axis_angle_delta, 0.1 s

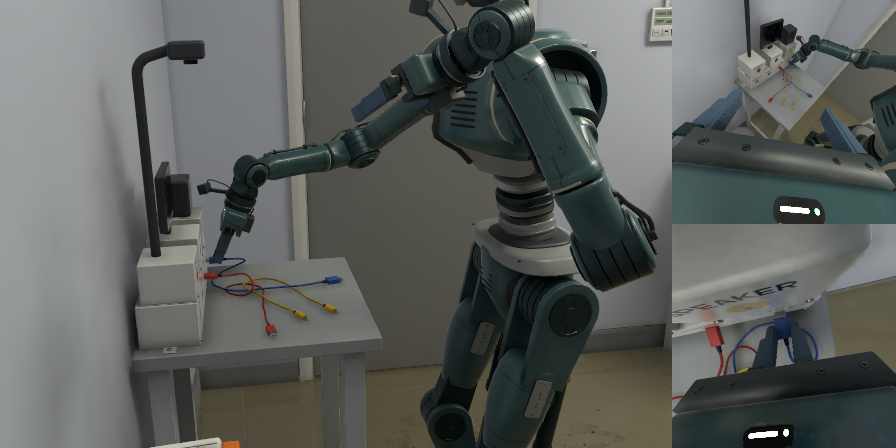R 579 -280 52, 41 -1 -91, -2 -100 0, 20. L 315 280 447, 45 -74 -50, -84 -54 3, 110. Base. Camera 554 1237 576, -15 -94 -29, -99 17 -2

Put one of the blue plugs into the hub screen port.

right position: 0.6 0.0 0.0; rotation: -0.22 -0.95 0.21 0.2; gripper: 0.0
left position: 0.0 0.0 0.0
